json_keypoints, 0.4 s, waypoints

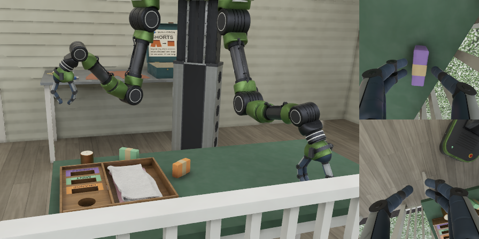R 424 -450 204, 0 0 -100, -45 89 0, 23, tips 0 -20 145, 12 19 147, -12 19 147. L 504 633 59, 0 0 -100, 57 82 0, 46, tips 0 32 146, 12 -31 147, -12 -31 147. Base. Camera 1646 584 575, -90 -35 -28, -37 93 3
{"right": {"points": [424.1, -449.8, 324.2, 434.1, -469.3, 204.3, 414.9, -431.2, 204.1], "thumb": [0.0, -20.4, 145.4], "index": [11.5, 19.4, 146.6], "middle": [-11.5, 19.3, 146.6]}, "left": {"points": [504.4, 632.8, 178.9, 522.6, 659.7, 58.8, 485.2, 605.6, 59.0], "thumb": [0.0, 32.2, 145.7], "index": [11.5, -30.8, 146.8], "middle": [-11.5, -30.6, 146.7]}, "base": [0.0, 0.0, 0.000]}

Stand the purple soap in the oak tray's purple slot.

{"right": {"points": [424.0, -449.9, 324.3, 434.0, -469.3, 204.4, 414.9, -431.3, 204.2], "thumb": [0.0, -20.2, 145.4], "index": [11.5, 19.3, 146.6], "middle": [-11.5, 19.0, 146.5]}, "left": {"points": [504.3, 632.8, 168.3, 522.5, 659.7, 48.3, 485.7, 606.4, 48.3], "thumb": [0.0, 29.8, 145.7], "index": [11.5, -28.9, 146.8], "middle": [-11.5, -28.7, 146.7]}}
